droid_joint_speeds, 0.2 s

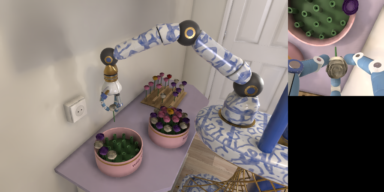R joints -17 50 18 67 -15 66 46, 580 264 223, -1 0 -100, 98 -19 0, 30, tips 0 -21 146, 20 12 146, -21 11 146. Torso joints 583. Base. Camera 96 815 725, 43 -74 -52, -86 -51 3

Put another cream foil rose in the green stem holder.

[-0.41, 0.45, -0.05, -0.66, -0.03, 0.21, 0.22, 0.89, 0.000, 0.000, 0.000, 0.000, 0.000, 0.000, 0.000, 0.000, 0.000, 0.000, 0.000, 0.000, 0.00]
